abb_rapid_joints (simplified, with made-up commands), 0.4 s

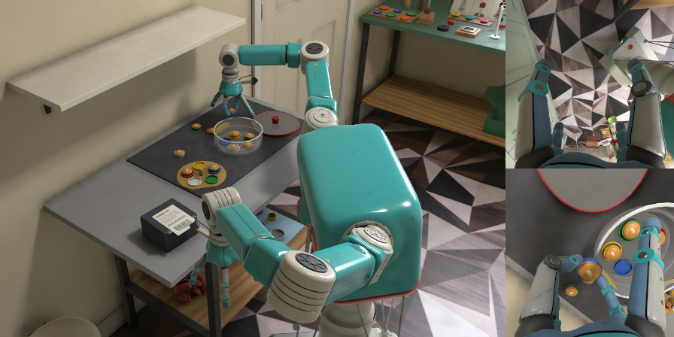R joints 101 120 -100 93 105 -87 -66, 318 -653 94, -1 -1 -100, 56 83 -1, 31, tips 0 -22 123, 88 0 115, 0 22 123, -83 0 118. L joints 124 77 -94 126 -63 81 -21, 371 227 146, 1 0 -100, 0 -100 0, 126, tips 0 73 123, 73 0 123, 0 -73 123, -73 0 123. Torso joints 258. Base. Camera 369 1126 1081, -6 -82 -57, -100 7 0
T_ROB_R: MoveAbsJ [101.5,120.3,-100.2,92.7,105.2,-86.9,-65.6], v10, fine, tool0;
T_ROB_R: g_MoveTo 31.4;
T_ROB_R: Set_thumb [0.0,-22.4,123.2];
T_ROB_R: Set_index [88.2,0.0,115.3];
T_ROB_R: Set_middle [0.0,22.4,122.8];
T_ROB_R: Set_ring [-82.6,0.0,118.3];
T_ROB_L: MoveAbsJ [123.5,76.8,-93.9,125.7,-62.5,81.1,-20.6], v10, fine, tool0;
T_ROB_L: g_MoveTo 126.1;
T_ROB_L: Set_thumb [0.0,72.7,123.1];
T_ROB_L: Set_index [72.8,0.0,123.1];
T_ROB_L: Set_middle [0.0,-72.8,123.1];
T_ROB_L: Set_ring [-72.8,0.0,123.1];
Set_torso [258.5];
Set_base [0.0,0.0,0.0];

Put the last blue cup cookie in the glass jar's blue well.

T_ROB_R: MoveAbsJ [101.4,117.5,-97.3,104.8,105.1,-85.3,-74.8], v300, fine, tool0;
T_ROB_R: g_MoveTo 16.5;
T_ROB_R: Set_thumb [0.0,-17.3,121.1];
T_ROB_R: Set_index [88.0,0.0,115.7];
T_ROB_R: Set_middle [0.0,14.7,119.9];
T_ROB_R: Set_ring [-80.7,0.0,119.4];
